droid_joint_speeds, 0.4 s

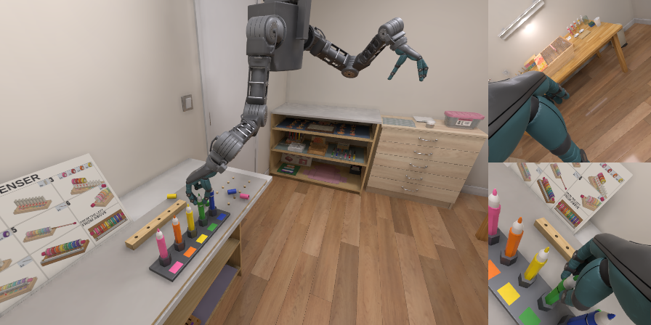R joints -1 3 71 90 -34 -86 82, 79 -693 128, 2 -1 -100, -88 -47 -1, 13, tips 15 33 124, 24 62 125, 6 60 125, -10 43 55. L joints 50 39 -42 117 38 -98 49, 543 168 477, 0 0 -100, -100 0 0, 96, tips 15 12 123, 21 -106 124, 4 -106 125, -13 -107 122. Torso joints 728. Base. Camera 571 -1109 570, -53 73 -43, 81 58 -1

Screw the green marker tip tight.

[0.64, 0.54, 0.52, -0.84, -0.41, -0.69, 1.39, 1.00, 0.000, 0.000, 0.000, 0.000, 0.000, 0.000, 0.000, 0.000, 0.000, 0.000, 0.000, 0.000, 0.00, 0.00, 0.00, 0.00, 0.00, 0.00, 0.00, 0.00, 0.000, 0.000, 0.000, 0.000, 0.000, 0.000, 0.000, 0.000, 0.000, 0.000, 0.000, 0.000, 0.000, 0.000, 0.000, 0.000]
